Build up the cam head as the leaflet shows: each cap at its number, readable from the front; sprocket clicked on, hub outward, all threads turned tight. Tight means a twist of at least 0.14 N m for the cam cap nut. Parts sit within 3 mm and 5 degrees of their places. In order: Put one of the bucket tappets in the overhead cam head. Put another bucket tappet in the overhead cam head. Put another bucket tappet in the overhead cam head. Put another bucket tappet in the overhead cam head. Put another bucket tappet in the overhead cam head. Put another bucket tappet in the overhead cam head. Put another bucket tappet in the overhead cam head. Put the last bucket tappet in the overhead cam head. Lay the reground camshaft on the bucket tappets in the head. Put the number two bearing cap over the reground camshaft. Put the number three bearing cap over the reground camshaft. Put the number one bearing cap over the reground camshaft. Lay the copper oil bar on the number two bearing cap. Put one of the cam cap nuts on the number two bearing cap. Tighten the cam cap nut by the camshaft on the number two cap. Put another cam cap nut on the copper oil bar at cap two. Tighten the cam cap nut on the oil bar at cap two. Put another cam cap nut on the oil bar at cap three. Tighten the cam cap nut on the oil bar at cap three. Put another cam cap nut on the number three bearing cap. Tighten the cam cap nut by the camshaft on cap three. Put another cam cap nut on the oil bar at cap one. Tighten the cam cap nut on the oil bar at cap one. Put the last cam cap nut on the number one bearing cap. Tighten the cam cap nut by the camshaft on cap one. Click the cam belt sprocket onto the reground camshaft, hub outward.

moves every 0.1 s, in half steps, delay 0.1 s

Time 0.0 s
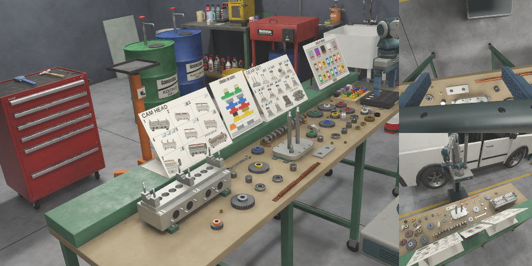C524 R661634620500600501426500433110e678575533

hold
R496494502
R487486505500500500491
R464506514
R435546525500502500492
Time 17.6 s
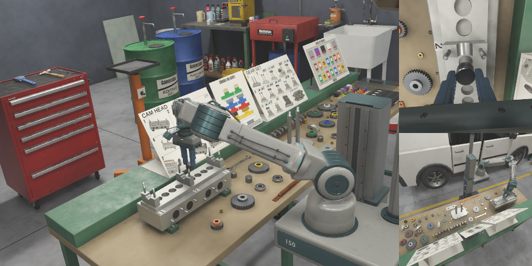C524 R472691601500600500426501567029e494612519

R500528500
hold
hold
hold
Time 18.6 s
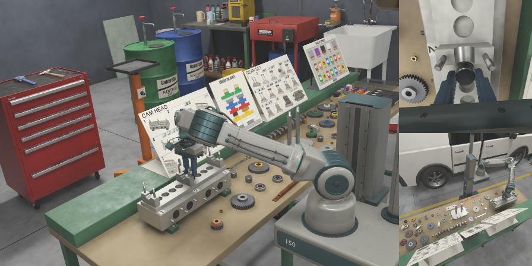C524 R472698601500600500426500567029e493614519

R500504500
hold
hold
R500506500
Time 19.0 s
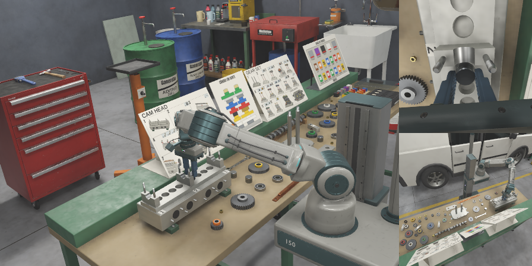C524 R473698601500600500426500567029e493614519

R500514500
R500518500
R500516500
R500510500
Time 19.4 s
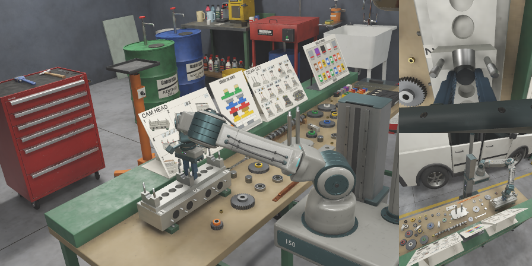C524 R472701601500600500426500567029e493616520

hold
hold
R500500498500500500514
hold
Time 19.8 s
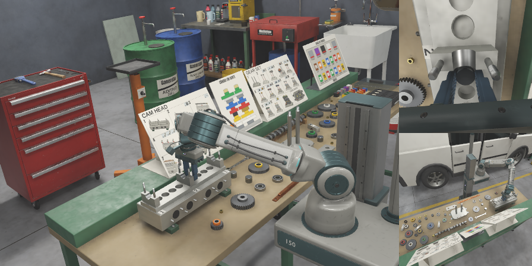C524 R473702601500600500426500567043e493616520

hold
hold
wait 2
R500466500
R502430500e511472491
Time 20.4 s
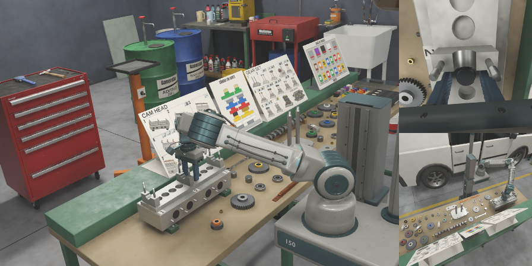C524 R472700601500600500426500567043e493615519

R508398505500502500500e519460492
R519392514500508500500e522458504
R549426548500524500500e521472532
R580472579500538500500e513496562
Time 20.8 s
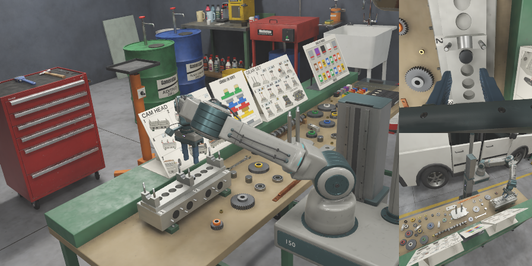C524 R477680605500600501431499572043e497607521

R598500599498548500500e513512582
R602500601498550500500e516518590
R604500600500548500500
R602506597500548500500
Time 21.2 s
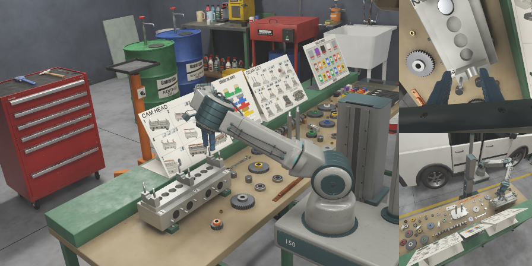C524 R498680626500600500460500592043e501610539

R595528593500546500500
R586556584500540498500e525548587
R558590559502528498500e509560563
R531612531502516500500e498562540
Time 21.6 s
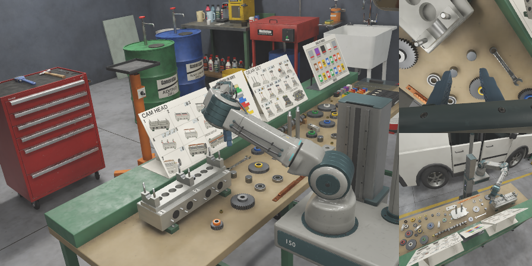C524 R515690643501600499487501599043e506619557

R511606509e492552521
R504582502e493540513
R500544500e495522506
Re496510500
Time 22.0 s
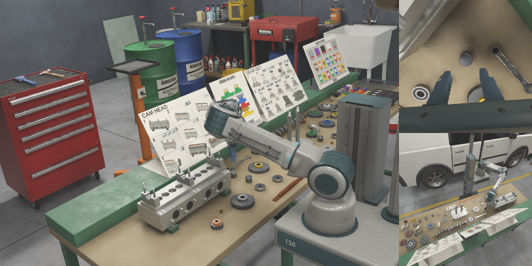C524 R516708644500600500490500599043e505627560

hold
hold
R498522502
R498546502
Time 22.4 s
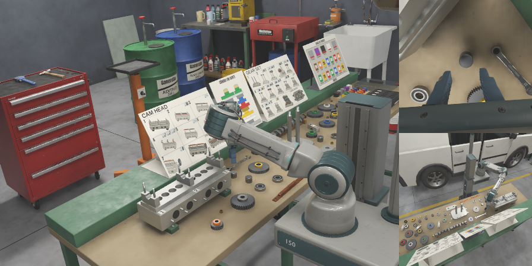C524 R516709644500600500490500599043e504628560

R500562502
R500562500
R500552500
R500538500
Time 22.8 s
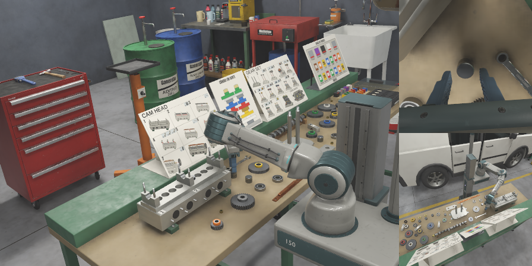C524 R516722644500600500490500599043e504635562

R500520500
hold
hold
R500498500500500500460
